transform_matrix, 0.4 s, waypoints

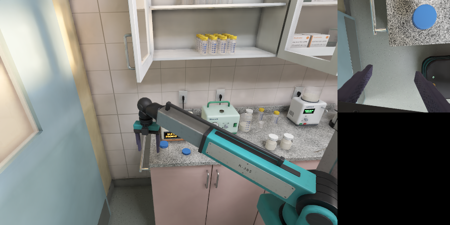R 616 -434 152, 0 1 -100, -98 21 0, 92. Camera 524 361 804, -2 -88 -47, -100 4 -2
matrix: -0.205 -0.979 0.001 0.616 -0.979 0.205 0.009 -0.434 -0.009 0.001 -1.000 0.152; gripper: 0.092

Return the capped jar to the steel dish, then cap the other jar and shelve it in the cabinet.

matrix: 0.291 -0.957 -0.006 0.540 -0.957 -0.291 -0.001 -0.568 -0.001 0.006 -1.000 0.138
